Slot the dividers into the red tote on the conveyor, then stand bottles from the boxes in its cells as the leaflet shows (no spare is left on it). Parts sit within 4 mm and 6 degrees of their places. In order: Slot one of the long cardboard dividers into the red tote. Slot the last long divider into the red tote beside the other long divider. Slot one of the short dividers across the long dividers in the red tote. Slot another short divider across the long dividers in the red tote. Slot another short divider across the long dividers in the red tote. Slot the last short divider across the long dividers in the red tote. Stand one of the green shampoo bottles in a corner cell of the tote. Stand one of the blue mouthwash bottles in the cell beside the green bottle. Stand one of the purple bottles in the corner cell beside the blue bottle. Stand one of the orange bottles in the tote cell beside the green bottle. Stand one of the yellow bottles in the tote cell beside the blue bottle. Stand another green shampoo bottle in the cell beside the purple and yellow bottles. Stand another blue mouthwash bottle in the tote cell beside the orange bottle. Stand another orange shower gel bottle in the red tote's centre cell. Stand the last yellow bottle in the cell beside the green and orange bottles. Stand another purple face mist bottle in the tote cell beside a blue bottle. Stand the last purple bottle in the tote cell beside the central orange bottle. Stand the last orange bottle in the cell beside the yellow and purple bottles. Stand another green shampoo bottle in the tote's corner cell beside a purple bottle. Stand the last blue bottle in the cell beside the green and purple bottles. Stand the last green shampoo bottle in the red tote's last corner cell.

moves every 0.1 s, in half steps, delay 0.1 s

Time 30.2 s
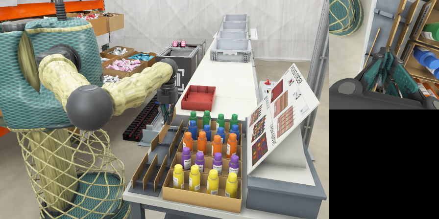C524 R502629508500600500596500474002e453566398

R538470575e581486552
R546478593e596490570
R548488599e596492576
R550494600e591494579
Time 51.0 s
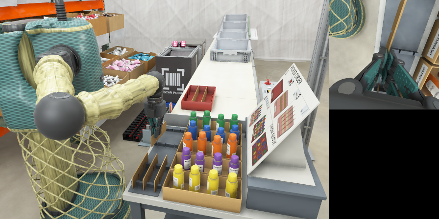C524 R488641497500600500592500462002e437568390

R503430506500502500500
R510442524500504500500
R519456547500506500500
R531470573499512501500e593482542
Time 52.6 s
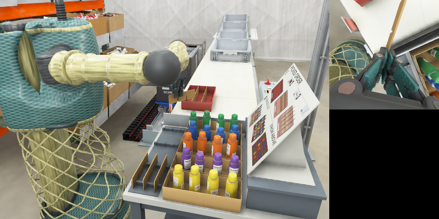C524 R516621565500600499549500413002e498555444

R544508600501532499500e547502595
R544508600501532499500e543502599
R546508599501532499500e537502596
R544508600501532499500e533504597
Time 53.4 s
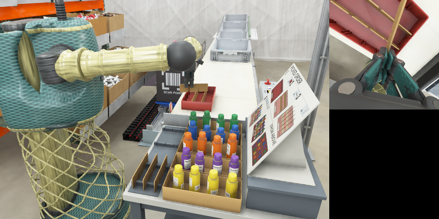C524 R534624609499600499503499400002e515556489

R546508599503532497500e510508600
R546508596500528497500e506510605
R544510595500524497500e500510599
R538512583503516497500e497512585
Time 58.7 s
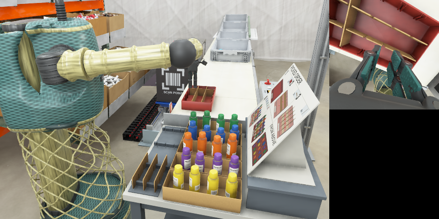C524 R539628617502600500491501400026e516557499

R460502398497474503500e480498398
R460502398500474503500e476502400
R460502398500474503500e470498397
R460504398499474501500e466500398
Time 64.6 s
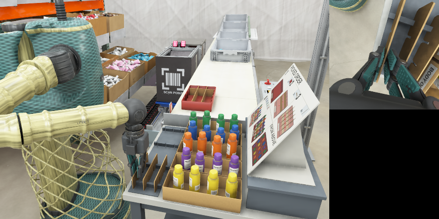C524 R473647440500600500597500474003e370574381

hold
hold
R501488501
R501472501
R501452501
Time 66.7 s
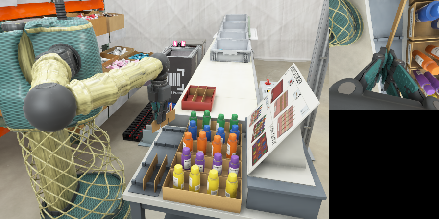C524 R494621495500600500579500438002e437561390

R540500602500528500500e618480566
R543500602501526499500e611488570
R541500600501526499500e602492570
R540500602501528499500e599486579
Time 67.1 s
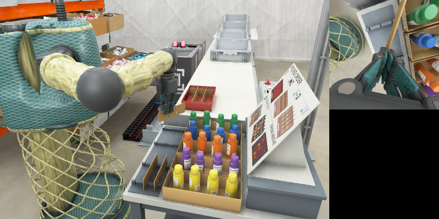C524 R501622514500600499566499425002e462556404

R540502602501528499500e591488579
R541500600501528499500e585488585
R541500600501528499500e581492589
R540502602501526499500e574492587
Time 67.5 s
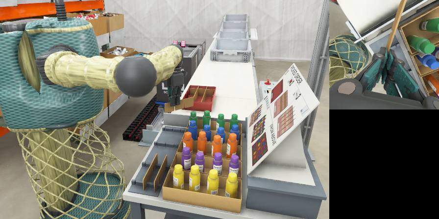C524 R511622539500600499547499412002e483553423

R540502602501526499500e568496590
R541502600501528499500e563498590
R541502600501528499500e557500590
R541502600501528499500e553498595
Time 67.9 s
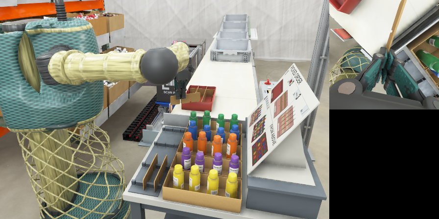C524 R519622561500600499528499404002e498552444

R540504599501526499500e547498597
R541504600501526499500e541498595
R543504599501528499500e537502596
R543504599501528499500e533506595
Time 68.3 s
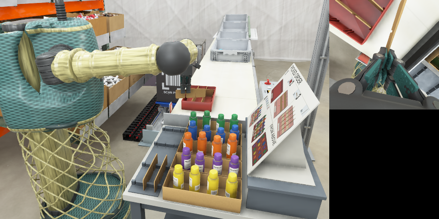C524 R527623583499600499508499400002e508552465

R541506600501528499500e529506596
R541506600500526497500e524506600
R543508599500524497500e520508602
R540508596503520497500e516512598
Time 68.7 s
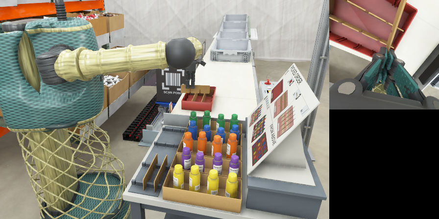C524 R536624605499600499487499401002e515553488

R538510592503516497500e510510589
R534512579501510499500e506512579
R530512566501506499500e503512568
R526510551e502510555
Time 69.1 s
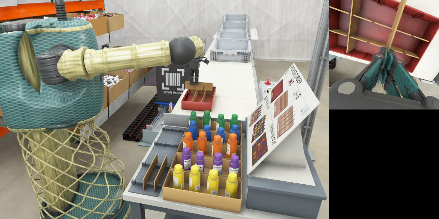C524 R543626625499600499475499403002e517555509

R520510537e500508540
R513512524e500510525
R507512513e500510511
R504506504
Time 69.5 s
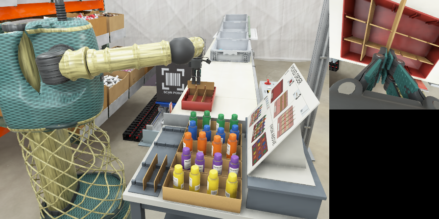C524 R547629634500600500474500403002e517557519

hold
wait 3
R499500499
hold
R500500497
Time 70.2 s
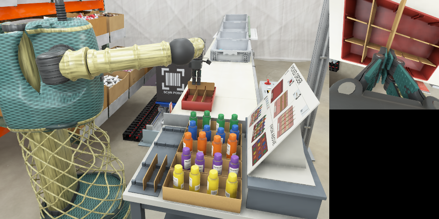C524 R547630635500600500474500403002e517558519

hold
R500500500
hold
R499506501
R497516500
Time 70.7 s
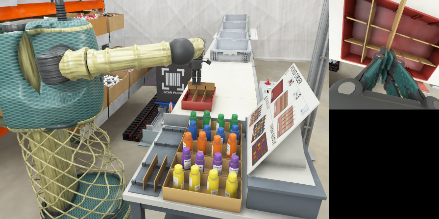C524 R547630635500600500474500403002e517558519

R497522500
R499524499
R500524500e501518501
R500526500e501518501
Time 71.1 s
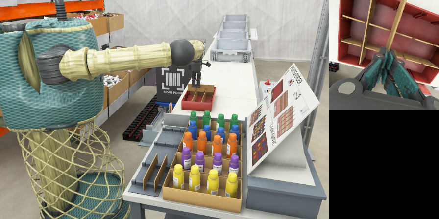C524 R547634634500600500474500403002e517560519

R500532500e501522501
R500542500e501526504
R500544500
R500534500
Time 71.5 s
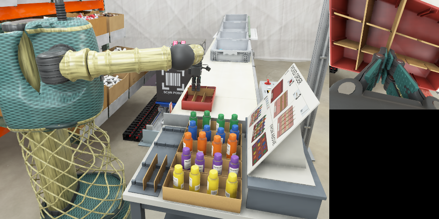C524 R547642635500600500474500403002e517565519

R500520500
hold
hold
R499504499500500500520
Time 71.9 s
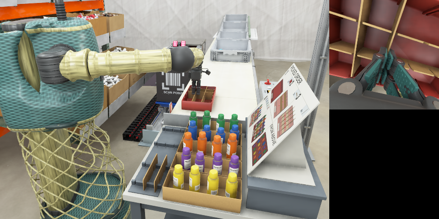C524 R547646635500600500474500403002e517566520

hold
hold
hold
R499498501
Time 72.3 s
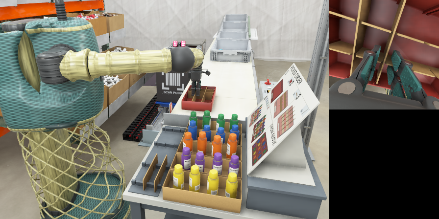C524 R547647634500600500474500403026e517567520

hold
R500490500
R500472500e500490497
R499452496e500480492
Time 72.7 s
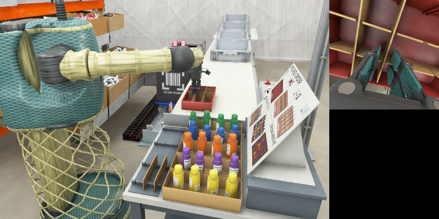C524 R547646634500600500474500403026e517566520

R496438487e500470483
R489434469500498500500
R480442446500494500500
R474456424500490500500e495472417
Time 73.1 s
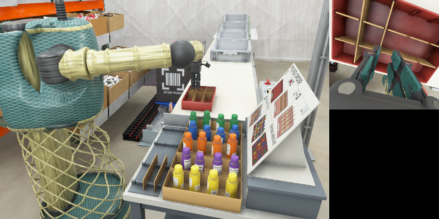C524 R545632630501600500475500403026e517560515

R469470407499484501500e493484402
R464482397500478503500e488488395
R464490394500476503500e483490390
R463498393499474501500e478496391
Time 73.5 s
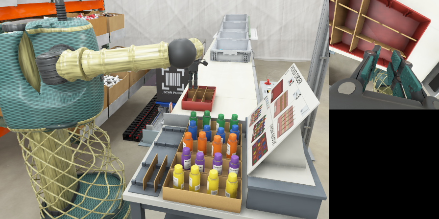C524 R539626609501600501488501401026e516555495

R463502393499472501500e474498395
R463504393499470501500e470500397
R461506394499470501500e464504394
R463506393499472501500e460506398
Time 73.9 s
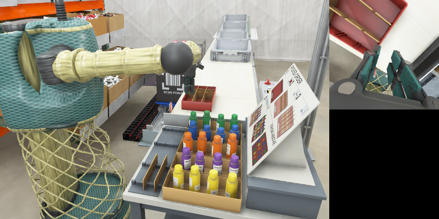C524 R531627586501600501509501400026e511554471

R463508393497472503500e456504403
R463506393497472503500e449502398
R461506394499470501500e445508403
R463506393499470501500e437504401
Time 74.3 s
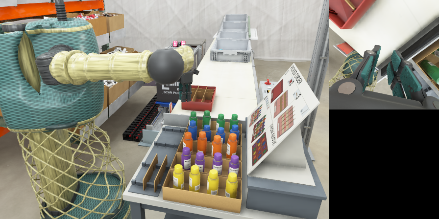C524 R525628566500600500527500404026e501555449

R461506391499472501500e432508404
R463506393499472501500e425508403
R463506393499472501500e420506410
R463506393499472501500e415512413
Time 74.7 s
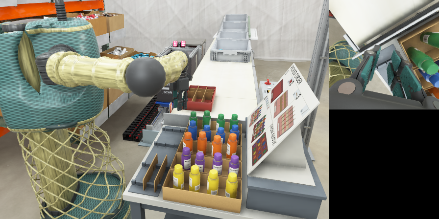C524 R516629540500600501550500413026e487556427

R461506394499472501500e408510414
R461506394499470501500e401512415
R463506395499470501500e396514420
R464506394499472501500e391514425
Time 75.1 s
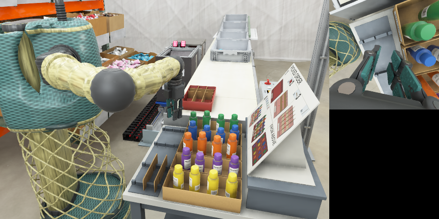C524 R508630516500600501567500426026e467559407

R464506394497472500500e388514434
R463504395497472500500e382518437
R463504395499472501500e378518444
R461506394500472500500e377516457
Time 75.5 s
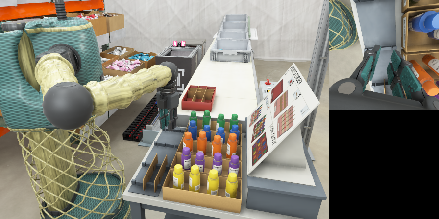C524 R502631496500600500580500440026e442563392

R463508395500472500500e373522461
R464506394499472501500
R463506395497474500500
R464506397497478500500
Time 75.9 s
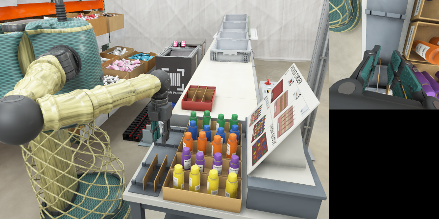C524 R493633470500600501592500460026e414567383

R464506400499482501500
R469508410499486501500
R471510421497490500500e418512497
R477510435
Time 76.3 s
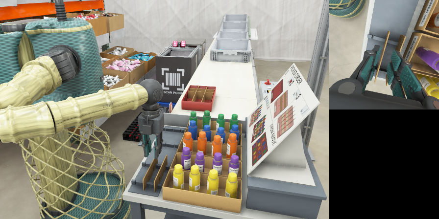C524 R487634451500600501596500472026e390572380

R483508449500498500500
R487508465
R491508477
R497506489
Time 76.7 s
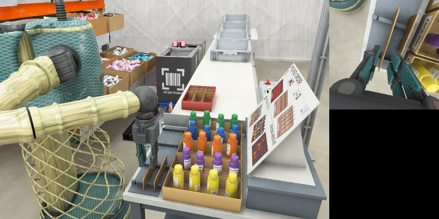C524 R483636439500600501597500474026e378574380

R500502497
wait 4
R500498503
hold
R500498503
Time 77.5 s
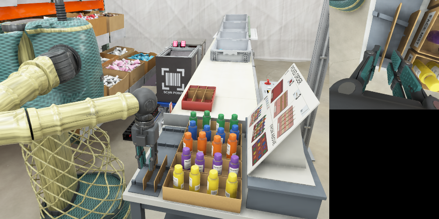C524 R483637438500600500597500474026e377574380

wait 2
R501506501
R501514501
R501524501
R500528500
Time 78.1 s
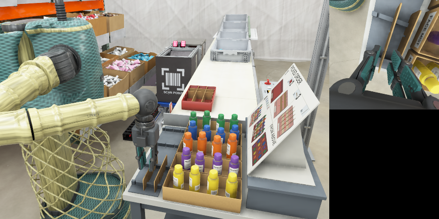C524 R483639438500600500597500474026e378574380

R500530500
R499528501
R499520501
R500512500
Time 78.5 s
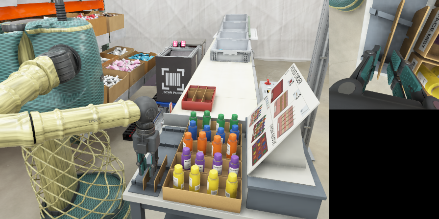C524 R483645438500600501597500474026e378574380

R501506501
R500502503
hold
R499498501500500500474
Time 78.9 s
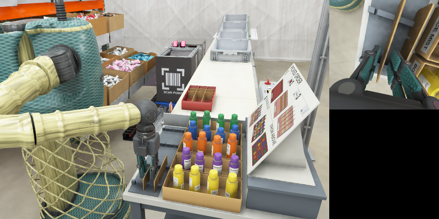C524 R483647438500600500597500474026e379574380

hold
hold
hold
hold
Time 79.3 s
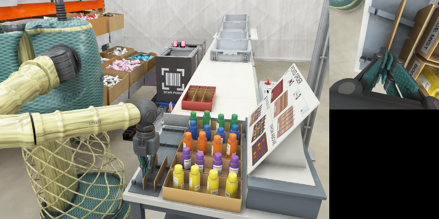C524 R483647438500600501597500474002e379574380

hold
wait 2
R500486500
R500470500
R500450503
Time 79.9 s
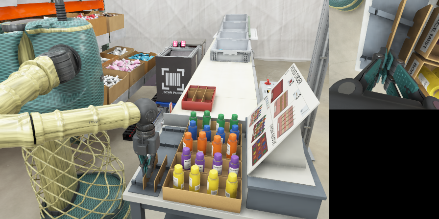C524 R483645438500600501597500474002e378574380

R500436503
R503430506
R504430513499502501500
R510436527
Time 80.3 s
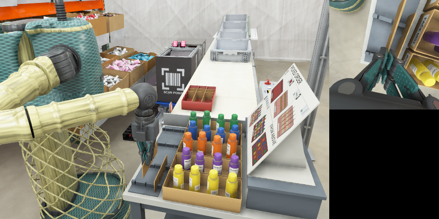C524 R483631439500600500596500474002e377574380

R514442540500504500500
R520450557500508500500
R524456569500512500500
R530464583501518501500
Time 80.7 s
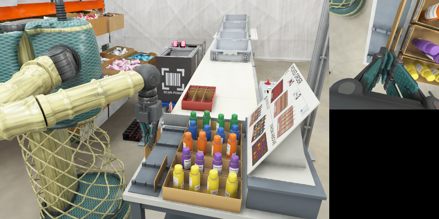C524 R486619448501600500595499469002e386572380

R533472592501522501500
R534480599500526500500
R536484603500528500500
R537490605500528500500e616470522
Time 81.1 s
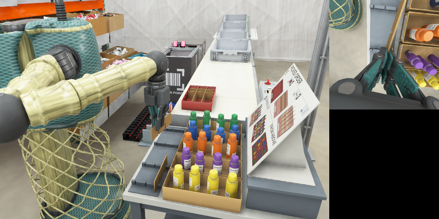C524 R493614468500600499588499453002e407565381

R537494605501528499500e616476531
R537498605503530500500e615474538
R537500605503530500500e615476543
R536502606501530499500e616478553
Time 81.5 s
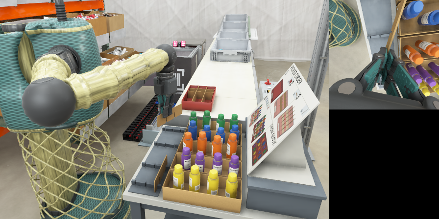C524 R501613491500600499576500435002e433558389

R537506605501530499500e611480556
R537508605501528499500e606482560
R537508605501528499500e605482570
R537510605501530499500e599484573
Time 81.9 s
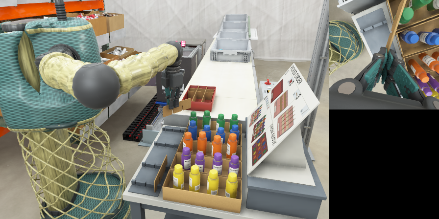C524 R508614514500600499560499420002e458554402

R537510605501530499500e595490577
R537512602501528499500e588492579
R537514602503528500500e584494586
R539512603501530499500e578492586
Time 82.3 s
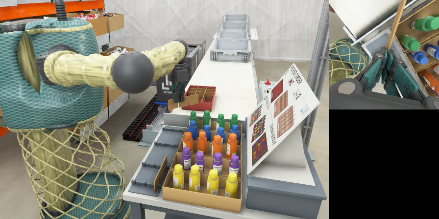C524 R515617536500600499541499409002e479551419

R537512605501530499500e574494590
R537512605501528499500e570500595
R539514603501530499500e564502595
R537514602501530499500e557498596
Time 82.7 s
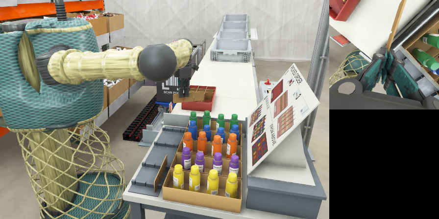C524 R523619559500600499520499402002e495550440

R537514602501528499500e553504597
R539514603501528499500e547506595
R540516602501530499500e543506599
R539516603501530499500e539508603
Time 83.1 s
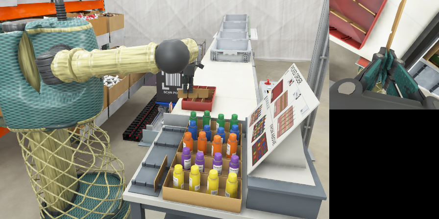C524 R530622581499600499498499400002e507550462

R537514602501528499500e533510600
R537516599501522499500e527510597
R537516593501518499500e523512596
R533516583500512497500e517514585
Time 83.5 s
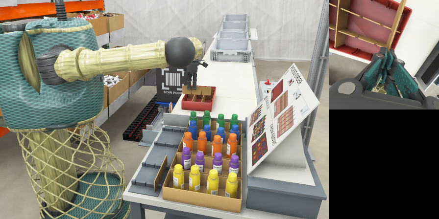C524 R538626603499600499479499402002e514552484

R527514569501506496500e512512568
R523512554503504497500e507510552
R517510540501502499500e504510538
R513510527
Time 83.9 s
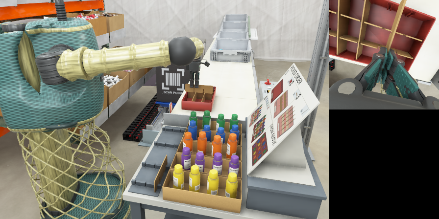C524 R543629618500600500474500403002e516554501

R509508517
R504504507
hold
hold
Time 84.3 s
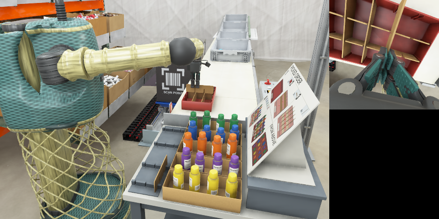C524 R544630621500600500474500403002e517555505

hold
hold
hold
R499500499
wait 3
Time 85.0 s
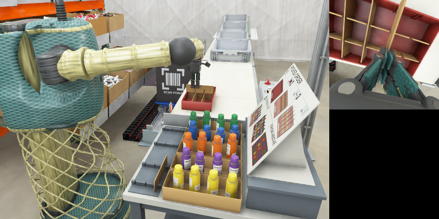C524 R544630621500600500474500403002e517555505

R500510500
R499522501
R499524501
R500522500e501516499
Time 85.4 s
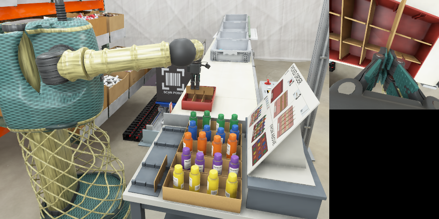C524 R544633621500600500474500403002e517556505

R499524499e501520496
R499530499e501516501
R500540500e501518504
R500544500e501524501
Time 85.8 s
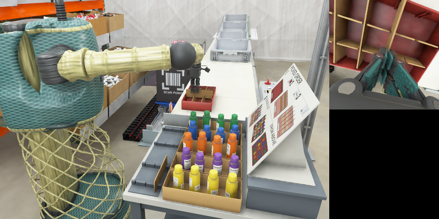C524 R544639621500600500474500403002e517560505

R500538500e501522501
R500526500e501516504
R500512500e500506500
Re500502500
